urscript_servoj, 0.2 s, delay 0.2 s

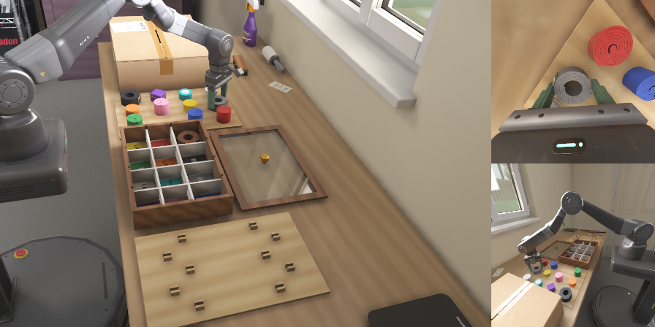R joints -30 73 46 0 61 78, 689 284 36, 0 -1 -100, -74 -67 1, 70. Torso joints 481. Base. Camera 290 -1059 853, 29 73 -62, 95 -31 8
servoj([-0.5192, 1.2792, 0.8080, -0.0034, 1.0568, 1.3597])
rq_move(92)
set_torso([0.481])
set_base([0.000, 0.000, 0.0000])

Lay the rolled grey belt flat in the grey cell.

servoj([-0.5153, 1.2328, 0.8222, 0.0047, 1.0859, 1.3520])
rq_move(106)
set_base([0.000, 0.000, -0.0001])
